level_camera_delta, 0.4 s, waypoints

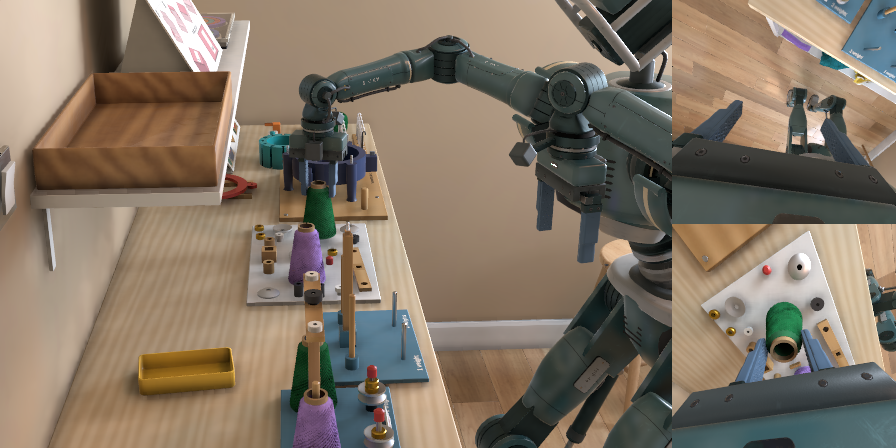R -38 702 1989, 0 100 0, 97 0 -23, 47. L 313 529 1299, 0 100 0, -27 0 96, 110. Base. Camera 830, 0 36 93, 100 0 0

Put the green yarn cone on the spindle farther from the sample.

R553438358500502500494 L500500500 B500500500
